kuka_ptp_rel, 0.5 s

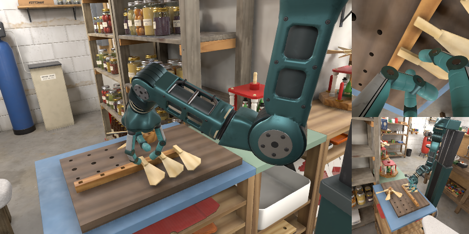R joints -43 -1 116 -25 -74 -148, 385 209 874, 14 2 -99, -98 -16 -14, 35, tips 0 29 107, 21 12 153, -21 12 153. Torso joints 722. Base. Camera -216 317 1213, 88 -30 -36, -35 -94 -6

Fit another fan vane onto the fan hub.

PTP_REL {A1 -0.26, A2 -1.26, A3 -3.27, A4 -0.56, A5 4.40, A6 1.80}
GRIP(34.6)
